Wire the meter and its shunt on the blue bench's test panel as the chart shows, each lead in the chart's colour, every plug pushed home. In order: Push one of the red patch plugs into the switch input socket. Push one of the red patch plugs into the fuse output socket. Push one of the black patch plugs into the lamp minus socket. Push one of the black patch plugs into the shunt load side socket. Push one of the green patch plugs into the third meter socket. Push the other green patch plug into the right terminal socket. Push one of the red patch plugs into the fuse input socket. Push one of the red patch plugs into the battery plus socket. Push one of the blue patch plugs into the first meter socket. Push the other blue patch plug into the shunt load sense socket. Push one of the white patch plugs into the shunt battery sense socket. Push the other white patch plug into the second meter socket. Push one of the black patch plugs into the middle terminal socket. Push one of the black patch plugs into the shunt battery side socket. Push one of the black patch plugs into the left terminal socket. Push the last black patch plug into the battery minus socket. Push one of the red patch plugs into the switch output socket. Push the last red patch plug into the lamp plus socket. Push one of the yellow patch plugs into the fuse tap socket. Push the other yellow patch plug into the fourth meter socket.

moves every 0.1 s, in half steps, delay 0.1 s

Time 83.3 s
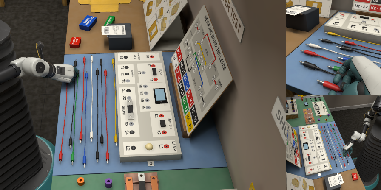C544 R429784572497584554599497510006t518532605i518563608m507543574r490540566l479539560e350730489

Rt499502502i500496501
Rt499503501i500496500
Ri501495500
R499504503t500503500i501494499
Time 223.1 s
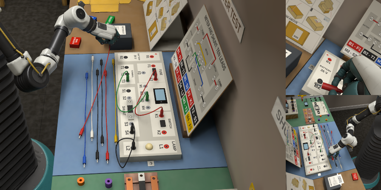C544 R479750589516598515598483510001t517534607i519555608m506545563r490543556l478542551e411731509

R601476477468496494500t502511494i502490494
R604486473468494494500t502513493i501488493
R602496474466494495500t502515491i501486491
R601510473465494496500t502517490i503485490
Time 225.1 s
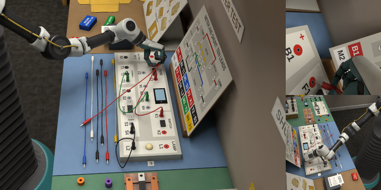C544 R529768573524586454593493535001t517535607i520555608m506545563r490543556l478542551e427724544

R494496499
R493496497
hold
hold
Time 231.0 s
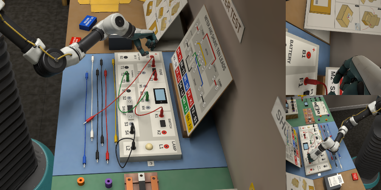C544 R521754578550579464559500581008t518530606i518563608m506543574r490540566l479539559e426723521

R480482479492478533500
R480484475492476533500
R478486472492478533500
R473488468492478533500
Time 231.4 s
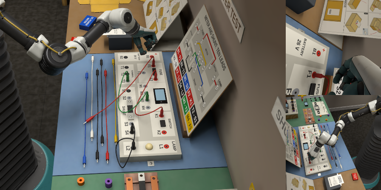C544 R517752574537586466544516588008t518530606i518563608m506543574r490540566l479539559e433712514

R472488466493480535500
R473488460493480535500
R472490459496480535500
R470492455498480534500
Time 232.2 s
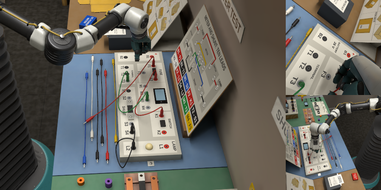C544 R506750558506594466505534594008t518530606i518563608m506543574r490540566l479539559e441691504

R457502446506478532500
R455502446506476532500
R452502445506476532500
R449504445507476531500
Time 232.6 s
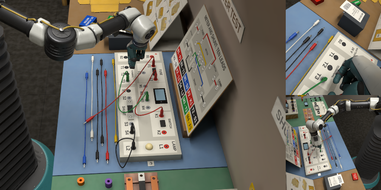C544 R499751548490594469483529594008t518530606i518563608m506543574r490540566l479539559e442684502

R447502441507476531500
R444500441507474531500
R441498440506474532500
R440498438505474530500
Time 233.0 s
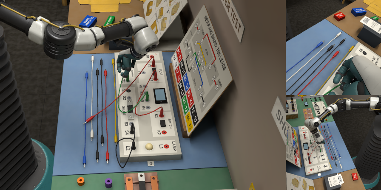C544 R489752537476592471462519591008t518530606i518563608m506543574r490540566l479539559e442682500

R440502434505474530500
R441510428506474529500
R440526427507474526500
R444550429507478519500
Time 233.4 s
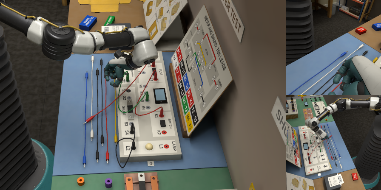C544 R478753524463588469444506583008t518530606i518563608m506543574r490540566l479539559e441682499

R452570438506484510500
R463578452506490501500
R470574467502494496500
R477558479501496494500
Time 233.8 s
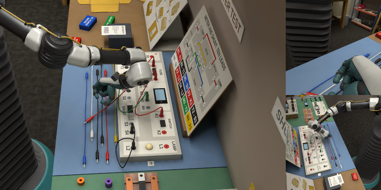C544 R469766511459586469435496576008t518530606i518563608m506543574r490540566l479539559e438691497

R483536487
R490514495501498497500
R494502499
hold
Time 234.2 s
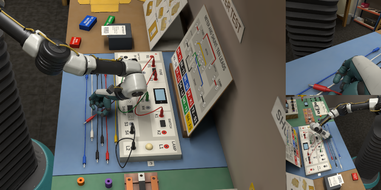C544 R466775507461587469433497574008t518530606i518563608m506543574r490540566l479539559e435696497

hold
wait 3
R496494505
hold
hold
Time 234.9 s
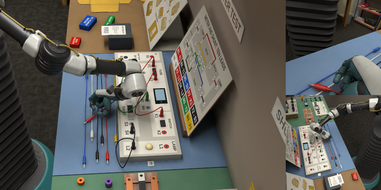C544 R467775508462587469433497574008t518530606i518563608m506543574r490540566l479539559e435697497

R495494503
hold
hold
R475512494501494497500
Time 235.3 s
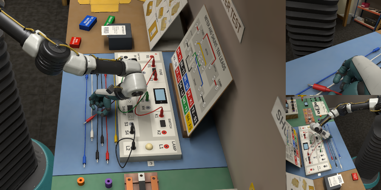C544 R467775508462587469433497574008t518530606i518563608m506543574r490540566l479539559e435696497

R458526486501488497500
R460532485502488499500
R479526492502494499500
R492520498
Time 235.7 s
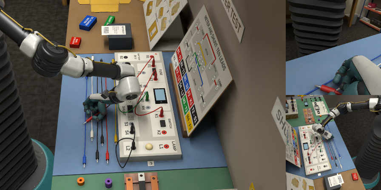C544 R461781505465588467428497570008t518530606i518563608m506543574r490540566l479539559e434695494

R497512502
R498504504
hold
hold
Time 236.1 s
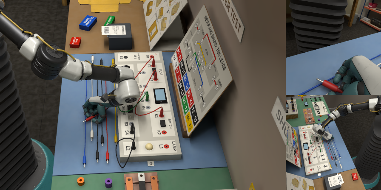C544 R461784505465588467428497570008t518530606i518563608m506543574r490540566l479539559e432699495

Rt500505500i501495500
hold
Ri501495500
Ri500495500
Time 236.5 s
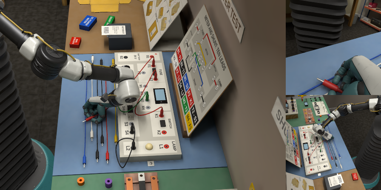C544 R461783505465588467428497570003t518533607i519559608m506543574r490540566l479539559e432699495

Rt500498500i500499500
Rt500502498i501496498m500500499r500500499
Rt500507497i501493496m500500497r500500497l500500497
R496496500t501510495i502491495
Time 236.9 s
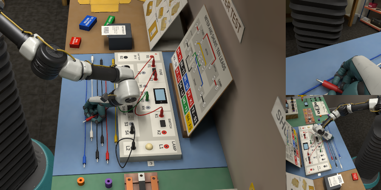C544 R461783505465588467428497570002t518533606i519557608m507543574r490540566l479539559e432699495

Ri501491496m500500497r500500497
Rt501509496m500500497r500500497l501501498
R497494502m500500497l501501498
R497486502t501509496i502491495m500500497r500500497l501501498
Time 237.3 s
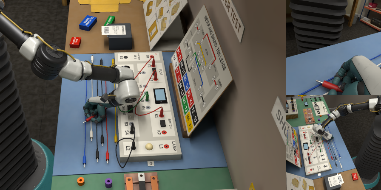C544 R461784505465588467428497570000t518535606i519556608m507543569r490540562l479540556e432699495

R497478502m500500497r500500497l500500498
R498470501
R497468502t501509496m500500497r500501497l500500498
R497466502
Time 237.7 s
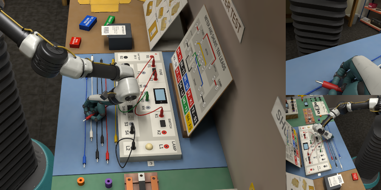C544 R461780505465588467428498570000t518535606i519556608m507543566r490540559l479540553e433696493

R497470502
R497480502m500501498r500501499l500501499
hold
hold
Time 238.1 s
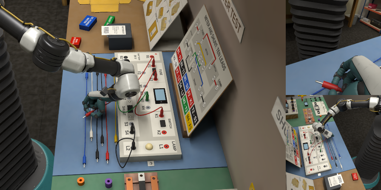C544 R461776505465588467428498570000t518535606i519556608m507544563r490542557l478541552e436688492

R498474513497502507500t501511495i501489494m500501500r499501499
R501450525496504512500t502517491i503484490
R508422542492504517500t502518490i504483489
R516410552489506516500
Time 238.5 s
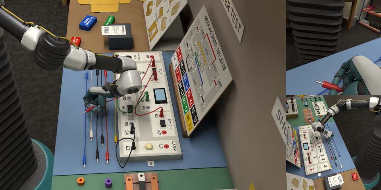C544 R461770508460585466430495571000t517535606i519556608m507545563r490542556l478542551e436688493

R529408562489510509500i504483489
R540420567491516501500
R550436573491522489500
R555456574492526479500
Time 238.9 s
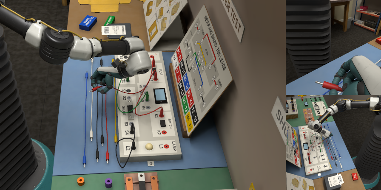C544 R468754520454581464436497576000t517536605i519556608m507545563r490542556l478542551e440685497

R557470573493528474500
R555478569495528473500
R554484563495528473500
R551486560492528472500
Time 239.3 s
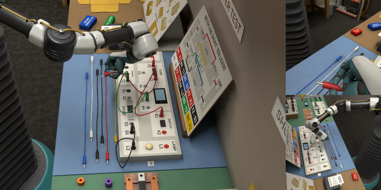C544 R480749534461586468452510587000t517536605i519556608m507545563r490542556l478542551e442686501

R550486558492528472500
R549486556492528472500
R549486556493528469500
R547486556493528469500
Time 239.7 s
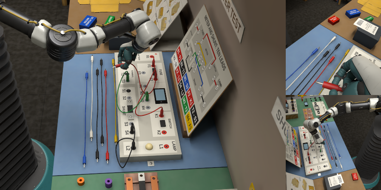C544 R491747545472591470472523593000t517536605i519556608m507545563r490542556l478542551e442688505

R544486555491526470500
R544488555493526469500
R540490557493524469500
R540492557494524468500
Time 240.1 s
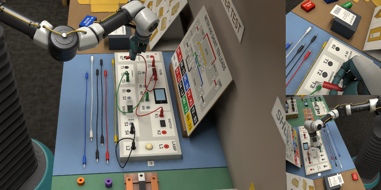C544 R501745556485594469495531595000t517536605i519556608m507545563r490542556l478542551e443692509

R541494559496524467500
R540496557496524467500
R539500556497524469500
R541504555499526468500
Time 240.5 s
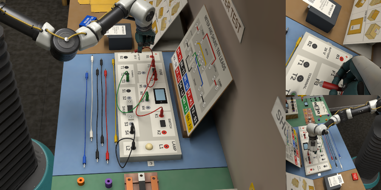C544 R510745568499594467518532593000t517536605i519556608m507545563r490542556l478542551e442700517

R539510551500526469500
R537514548500528469500
R535518544500528469500
R533522538500528469500
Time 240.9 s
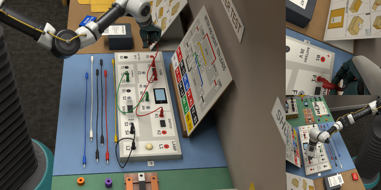C544 R519747578512593466541526587000t517536605i519556608m507545563r490542556l478542551e439708529

R530528533499528472500
R526534531499528472500
R522540528500526469500
R517542527500522467500
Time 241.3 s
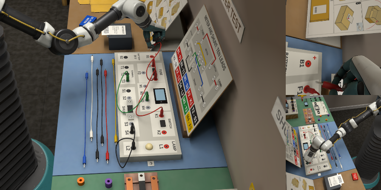C544 R526753585522590463561517578000t517536605i519556608m507545563r490542556l478542551e435715541

R511544526500518467500
R504544526501514471500
R499534522501508478500
R496524517501504483500
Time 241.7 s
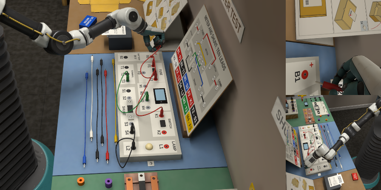C544 R529762590535585461572502570000t517536605i519556608m507545563r490542556l478542551e429721549

R495522508
R497524499
R502520492
R504514491
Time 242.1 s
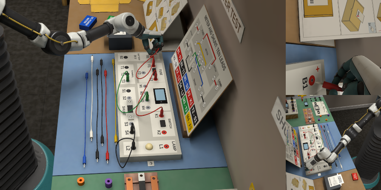C544 R529767592540583461572498569000t517536605i519556608m507545563r490542556l478542551e426723551

R502506492
hold
hold
R497496499
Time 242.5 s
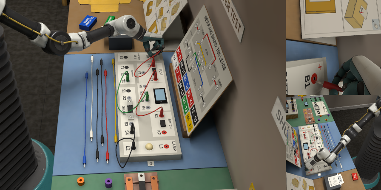C544 R530768591540583461572498569000t517536605i519556608m507545563r490542556l478542551e426723551

hold
hold
hold
hold
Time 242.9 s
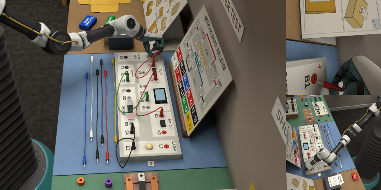C544 R530768591540583461572498569000t517536605i519556608m507545563r490542556l478542551e426723551

hold
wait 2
R494498499501504494500
R494500499502506492500
R494502499
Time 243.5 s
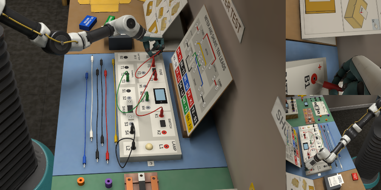C544 R530768591540583461573497568000t516536605i519556608m507545563r490542556l478542551e426723551

R494504501501502497500
R494506501t505517491l500500499
R492504503499500498500
R489504505
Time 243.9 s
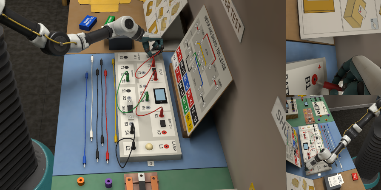C544 R530769591542582460574494567000t516536605i519556608m507545563r490542556l478542551e425724551

R486502508496498498500
R483500511494498494500
R486494511492498491500
R484492512492498491500
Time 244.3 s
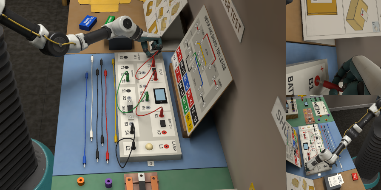C544 R529769592544580459573494568000t518536605i519556608m507545563r490543556l478542551e424725551

R484494512492496491500
R484496512493496493500
R484498512495498492500
R487500510497498495500
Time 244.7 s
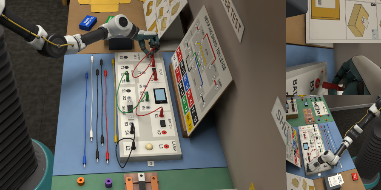C544 R527768594549575456572493569000t518536605i519556608m507545563r490543556l478542551e421727552

R490502506498498497500t502518490i504482488r500501500
R493500504
hold
hold
